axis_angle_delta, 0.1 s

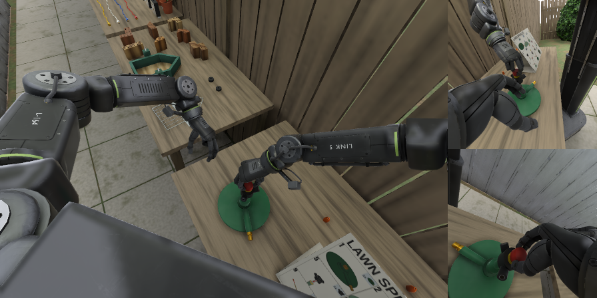R 383 38 189, 1 -1 -100, -40 92 -1, 22, tips 12 20 104, 20 53 105, 6 55 106, -8 33 50, -18 34 45. L 419 210 225, -51 4 -86, 8 100 0, 53, tips 13 -6 105, 20 -72 105, 5 -72 105, -8 -34 55, -18 -33 50. Base. Camera 120 26 769, 52 18 -83, 33 -94 0

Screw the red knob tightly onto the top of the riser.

right position: 0.1 -0.1 0.0; rotation: 0.03 0.02 -1.00 14.5; gripper: 0.7; thumb: 0.2 1.0 -0.2; index: -0.1 -0.7 -0.2; middle: -0.1 -1.1 -0.4; ring: 0.0 0.1 -0.1; little: 0.0 0.0 -0.1
left position: 0.1 0.0 0.0; gripper: 5.3; thumb: 0.1 0.0 0.0; index: 0.0 -0.1 0.0; middle: 0.0 0.0 0.0; ring: 0.0 0.0 0.0; little: 0.1 0.0 0.0
